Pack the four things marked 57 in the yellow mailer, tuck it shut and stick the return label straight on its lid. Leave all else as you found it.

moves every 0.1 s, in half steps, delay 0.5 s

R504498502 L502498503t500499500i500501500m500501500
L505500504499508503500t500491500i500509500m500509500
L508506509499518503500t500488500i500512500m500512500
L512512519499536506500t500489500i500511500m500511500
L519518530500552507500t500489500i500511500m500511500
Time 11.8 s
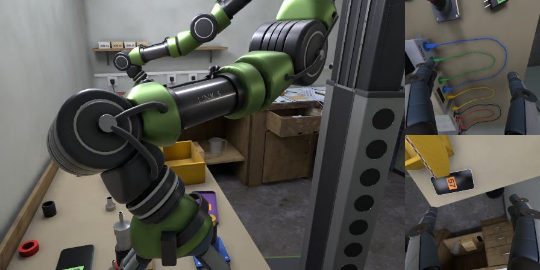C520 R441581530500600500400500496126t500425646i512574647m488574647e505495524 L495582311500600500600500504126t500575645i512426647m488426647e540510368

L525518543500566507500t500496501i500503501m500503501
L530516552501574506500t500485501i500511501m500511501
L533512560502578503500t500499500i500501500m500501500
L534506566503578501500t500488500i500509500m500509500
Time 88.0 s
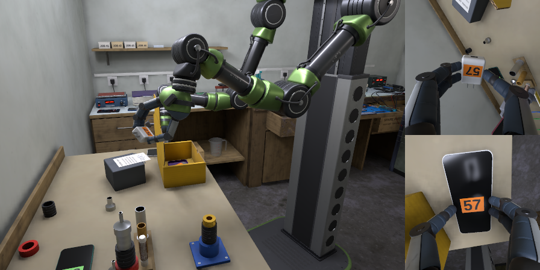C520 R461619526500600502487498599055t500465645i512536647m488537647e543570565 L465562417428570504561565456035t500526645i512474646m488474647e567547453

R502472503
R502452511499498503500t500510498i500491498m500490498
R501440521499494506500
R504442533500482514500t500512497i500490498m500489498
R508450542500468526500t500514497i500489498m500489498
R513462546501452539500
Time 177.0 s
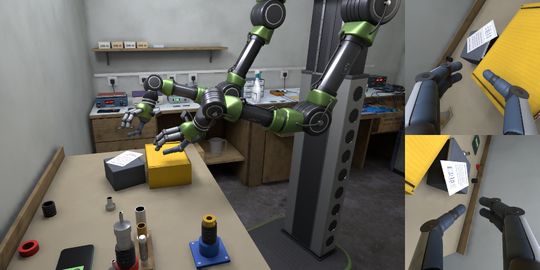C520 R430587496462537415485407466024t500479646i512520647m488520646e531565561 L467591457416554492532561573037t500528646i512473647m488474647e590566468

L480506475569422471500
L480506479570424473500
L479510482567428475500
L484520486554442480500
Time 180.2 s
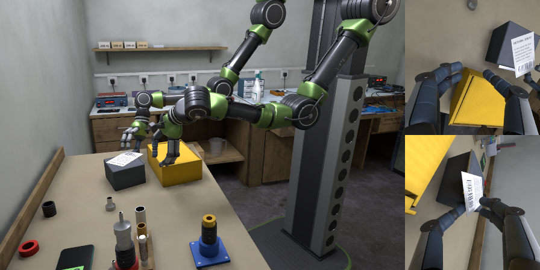C520 R431604485482536409485407466024t500478646i512520647m488520646e521558556 L468594448466594500434476571037t500528646i512473647m488474647e580560462

R503498498t500506500i500494500m500495500 L504490514510504501500t500495500i500505500m500505500
R504496495 L506480532524510501500
Ri500494500m500495500 L511470555540516501500t500495500i500505500m500505500
R506494494t500507499i500494500m500495500 L512464568550522501500t500495500i500505500m500505500
R507494496t500508499i500494500m500495500 L513466565548520501500t500495500i500505500m500505500
Rt500508499i500494500m500495500 L512472549539516502500t500495500i500505500m500505500
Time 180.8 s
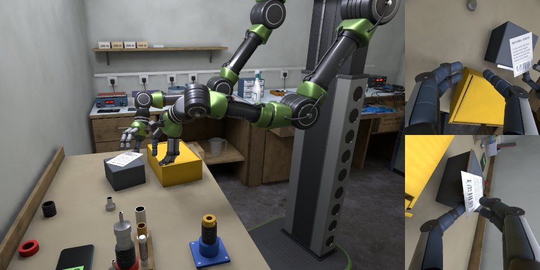C520 R431604485482536409485407466023t500479646i512519647m488519647e521558556 L468594449466594502434475571036t500527646i512474647m488474647e580560462

R505492497t500508499i500494500m500495500 L510482527523510502500t500495500i500505500m500505500
R505490497t500509499i500494500m500495500 Lt500495500i500505500m500505500
R506490499t500509498m500495500 L504496502t500495500i500505500m500505500
Rt500510498m500496500 Lt500495500i500505500m500505500
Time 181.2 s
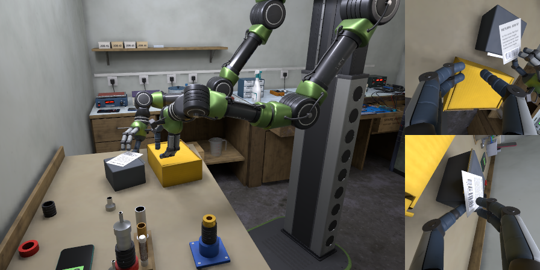C520 R431604485482537409484407466015t500481647i512513647m488513647e521558556 L469589458467591525441460570024t500521646i512480647m488480647e579558460

Rt500508498m500499500 Lt500495500i500505500m500505500
Rt500509496i500495498m500497498 Lt500495500i500505500m500505500
R506494494t500513494i500492496m500494497 Lt500495500i500505500m500505500
Rt500516492i500490495m500492496 Lt500496500i500505500m500505500
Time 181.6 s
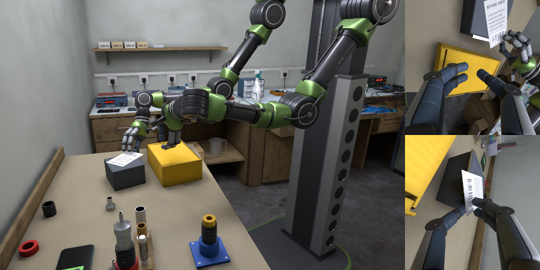C520 R432603485482537409485407466004t500485647i512505647m488507647e522558556 L470586463468587539445450567011t500514646i512486647m488487647e578558459

Ri500492496 Lt500496499i500503499m500503499
Rt500516493 Lt500492496i500506497m500506497
R504480495 Lt500488494i500510496m500509496
R504468495 Lt500491496i500507497m500507497
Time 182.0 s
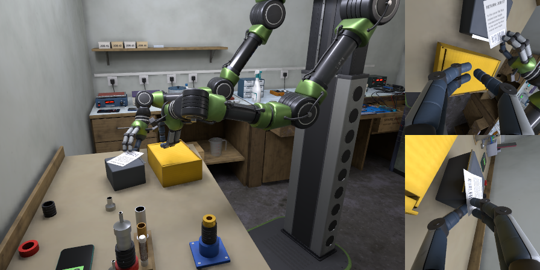C520 R432603486482537409485407466000t500487647i512502646m488504646e522559556 L470586464468587539445450567000t500508646i512492647m488492647e578558459

R505456497 Lt500498500i500501500m500502500
R506452499497500502500 Lt500499500m500501500
R509456506494500501500t500511495m500494497
R509456514490500504500t500508496i500494497m500495498
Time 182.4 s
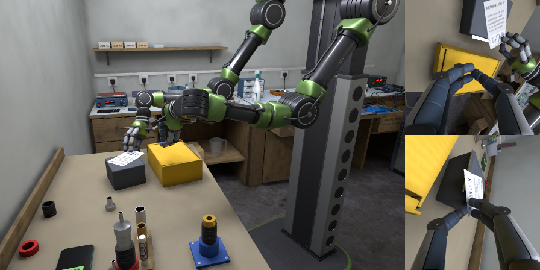C520 R432603486482537409484407465000t500488646i512501646m488503645e522559557 L470586464468587538445450567000t500503644i512496646m488496646e578558459

R511452521483500506500
R513450528479500508500
R517446532480502510500t500509497
R522444531486504509500
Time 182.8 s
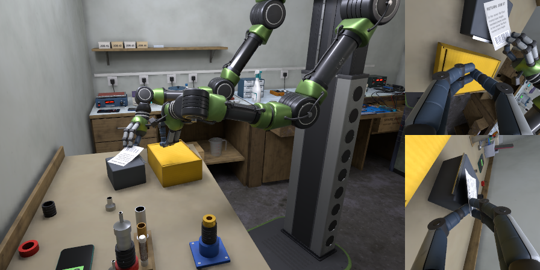C520 R433597485482536409485407466000t500490645i512502646m488504645e523560557 L470586463468587539445450567000t500504645i512496646m488496646e578558459

R537450536501514509500
R552454538510526508500
R563450533513538509500
R566444522506542510500t500510496i500492497m500493497
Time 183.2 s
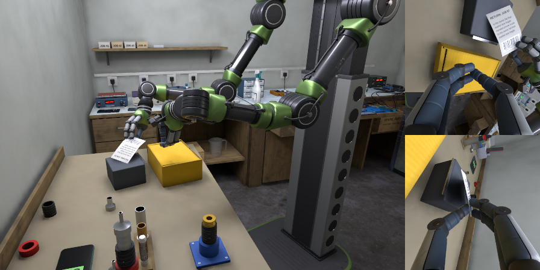C520 R434588490480525405489403476000t500490645i512502646m488504645e527563560 L470586463468587539445450567000t500504645i512496646m488496646e578558459

R568454511500540512500t500511495i500491496m500492496
R573476506496536512500t500512494i500490495
R587506514497534514500
R601528526499534513500m500492496
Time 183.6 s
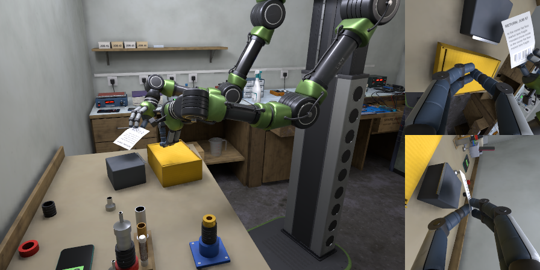C520 R440581495470526408491403476000t500490646i512502646m488504646e539569564 L470586463468587539445450567000t500504645i512496646m488496646e578558459

R609538531500532512500t500508497i500494497m500495498
R604538527497530511500
R592534511495528508500
R578532496490526504500
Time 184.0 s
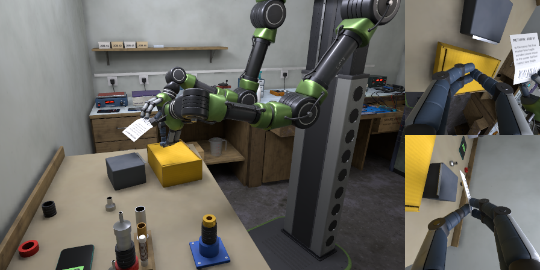C520 R452575498446524420492403477000t500490645i512502646m488504645e558574567 L470586463468587539445450567000t500504645i512496646m488496646e578558459

R567530475486522500500
R559530458481520496500
R549528450480516494500
R538524455481512493500
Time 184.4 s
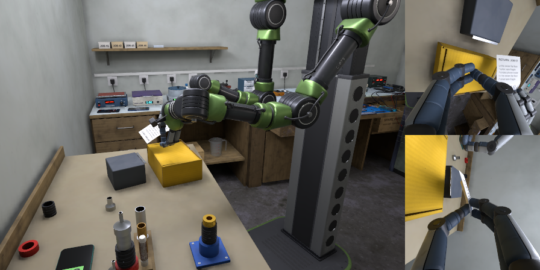C520 R470581503430519431494402479000t500490646i512502646m488504645e581575577 L470586463468587539445450567000t500504645i512496646m488496646e578558459

R521514470
R510506486
hold
hold
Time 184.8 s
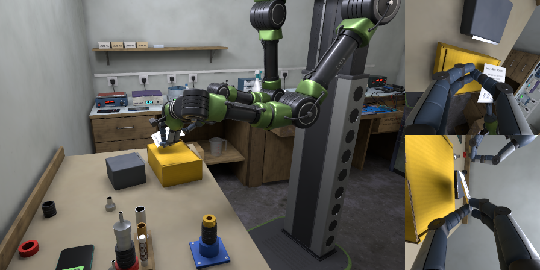C520 R480586497422514439490401489000t500490646i512502646m488504645e587574584 L470586463468587539445450567000t500504645i512496646m488496646e578558459

hold
hold
hold
R501498502
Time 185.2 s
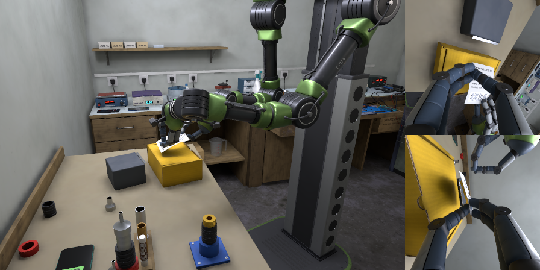C520 R482588493420513441488401495000t500490646i512502646m488504645e586574585 L470586463468587539445450567000t500504645i512496646m488496646e578558459

hold
Rt500508497i500493497m500494497
hold
hold
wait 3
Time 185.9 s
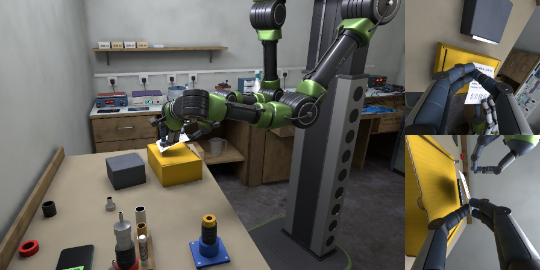C520 R482588493421513440488401495000t500490646i512502646m488504645e586574585 L470586463468587539445450567000t500504645i512496646m488496646e578558459

hold
hold
hold
hold
hold
hold
hold
hold
hold
hold
hold
hold
hold
hold
hold
hold
hold
hold
hold
hold
hold
hold
hold
hold
hold
hold
Rt500507497i500492496m500494497
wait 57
Ri500491496m500493497
hold
hold
hold
hold
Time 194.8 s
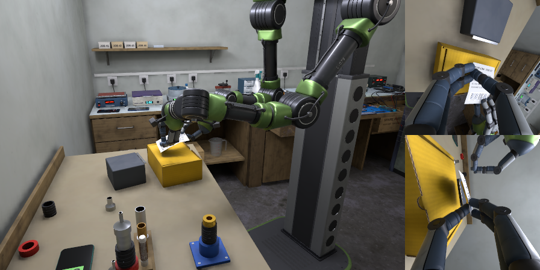C520 R482588493421513440488401495000t500489646i512502646m488503645e586574585 L470586463468587539445450567000t500504645i512496646m488496646e578558459

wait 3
R501504502498500497500
R500510504493498493500
R498518508488494489500
R497522511484492486500
R497522511485492483500
R496520509488494481500 L502498503
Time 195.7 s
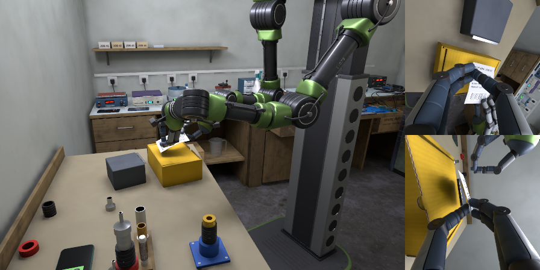C520 R482588493421513440488401495000t500489646i512501646m488503645e586574585 L470586463468587539445450567000t500504645i512496646m488496646e578558459

R499518506496496479500 L496504517
R499514503504498476500 L491508534
R500510500511500472500 L482514551
R500506500512500471500 L480516562
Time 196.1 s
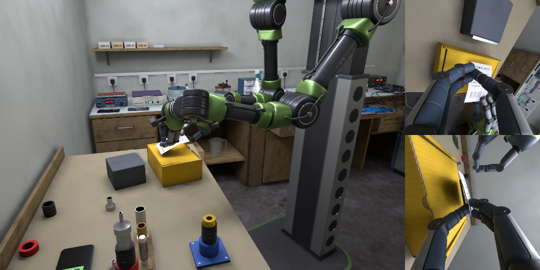C520 R481592495424514437480402502000t500489646i512501646m488503645e588573584 L470586463468587539445450567000t500504645i512496646m488496646e578558459

R499504498514500473500 L479520568
R498504501512500474500 L479522565
R500502500511500479500 L489526550500498500500
R500502500507500484500 L497530533
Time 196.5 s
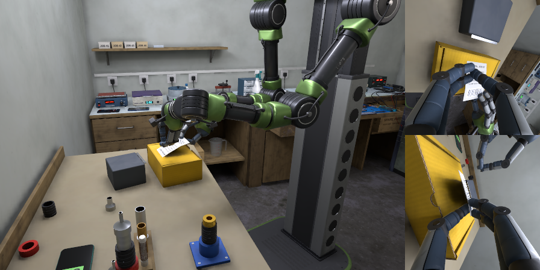C520 R481595495428525435467406501000t500489646i512501646m488503645e586574582 L468588468468587539445450567000t500504645i512496646m488496646e577558461

R502500499 L502522515
hold
L503502501
hold
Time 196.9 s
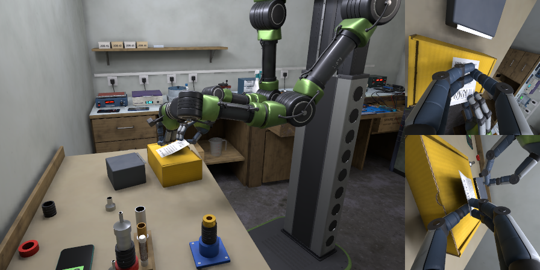C520 R481596495432539437454411496000t500489646i512501646m488503645e580575577 L465591477468587539445450567000t500504645i512496646m488496646e576558465

hold
hold
hold
hold
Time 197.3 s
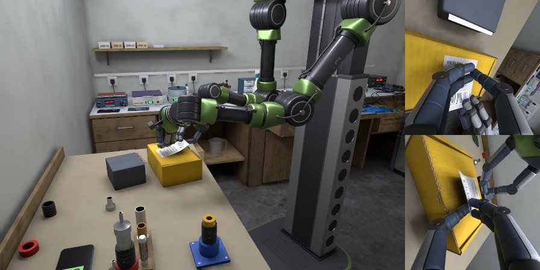C520 R481597495434543438449414494000t500489646i512501646m488503645e578575576 L465595480468587538445450567000t500504645i512496646m488496646e577558466

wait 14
R502498499503502501500 L503512501
R502498499503504501500 L503526501
L504534500
L504534500
L503528501
L503524501
L503516501
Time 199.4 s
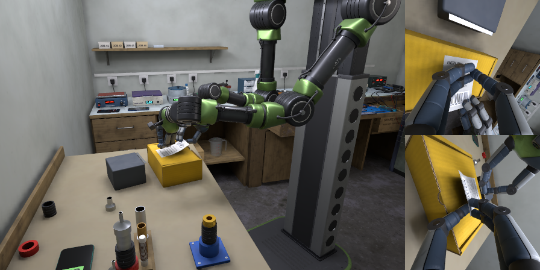C520 R481597495434544439449414493000t500489646i512501646m488503645e578575576 L465597480468587538445450567000t500504645i512496646m488496646e577558466

Rt500508497i500491495m500493496
Rt500510496i500490494m500492496
Rt500511495i500489493m500491495
Rt500512495
